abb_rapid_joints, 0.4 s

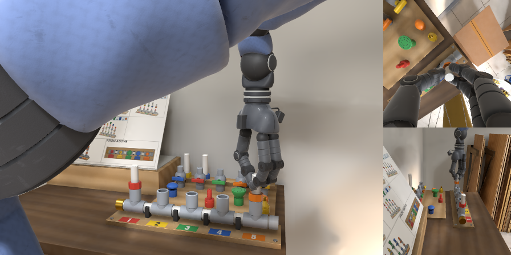R joints 131 45 -125 127 -70 19 -74, 611 -255 954, 0 0 -100, -50 -87 -1, 4, tips 0 -14 175, 15 13 177, -15 12 177. Torso joints 568. Camera -35 -471 1168, 85 51 -14, 51 -86 -1
MoveAbsJ [131.3,45.4,-125.2,127.0,-70.1,19.5,-73.9], vmax, fine, tool0;
g_MoveTo 3.5;
Set_thumb [0.0,-13.8,175.5];
Set_index [15.2,12.7,176.8];
Set_middle [-15.2,11.8,177.2];
Set_torso [568.2];

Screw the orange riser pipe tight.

MoveAbsJ [131.1,45.7,-125.0,126.8,-70.3,19.6,-31.6], vmax, fine, tool0;
g_MoveTo 0.0;
Set_thumb [0.0,25.1,149.5];
Set_index [15.2,-17.0,160.7];
Set_middle [-15.2,-19.4,160.1];
